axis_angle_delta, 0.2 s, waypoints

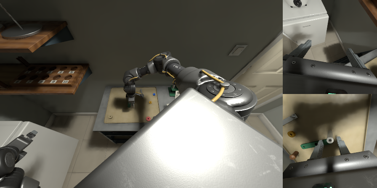R 484 -269 93, 0 -1 -100, -78 63 0, 43. L 512 324 337, 69 21 -69, 29 -96 0, 110. Base. Head -41 54. Camera 106 -48 812, 45 -38 -81, -65 -76 0

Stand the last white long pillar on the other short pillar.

right position: 0.0 0.0 -1.7; rotation: 0.46 -0.89 -0.03 0.1
left position: 0.0 0.0 0.0
base: 0.0 0.0 0.0
